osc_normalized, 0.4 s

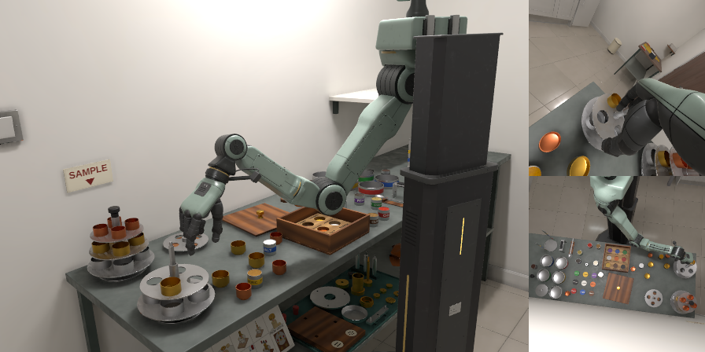R 73 657 169, 9 5 -99, -46 89 1, 46, tips 19 11 149, 19 100 150, 8 52 89, -14 49 79. Camera -950 967 657, 86 -42 -28, -44 -89 -4

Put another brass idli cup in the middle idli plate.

[0.238, -0.383, -0.255, 0.070, -0.082, 0.401, 0.20, 0.000, 0.000, 0.000, 0.000, 0.000, 0.000, 0.000, 0.000, 0.000, 0.000, 0.000, 0.000]
